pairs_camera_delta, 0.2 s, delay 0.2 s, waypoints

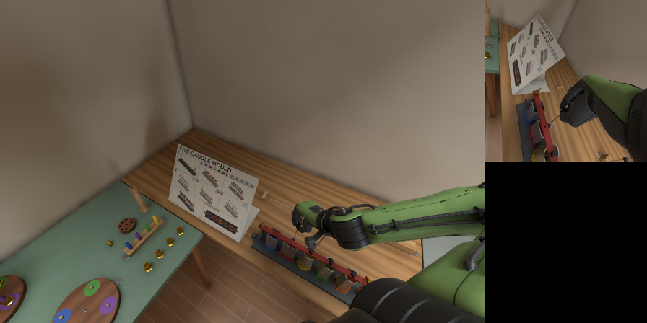R 182 207 633, -5 69 72, -24 -71 66, 5, tips 15 38 124, 24 58 125, 6 58 125, -10 38 59. Base. Camera 1613, 0 -72 -69

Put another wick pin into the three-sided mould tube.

position x=-1 y=+10 z=+10 grip=-5 thumb thumb_x=+1 thumb_y=+12 thumb_z=-4 index index_x=-2 index_y=-7 index_z=-3 middle middle_x=+0 middle_y=-6 middle_z=-2 ring ring_x=+0 ring_y=+0 ring_z=+1 | base forward=+0 left=+0 turn_left=+0.0
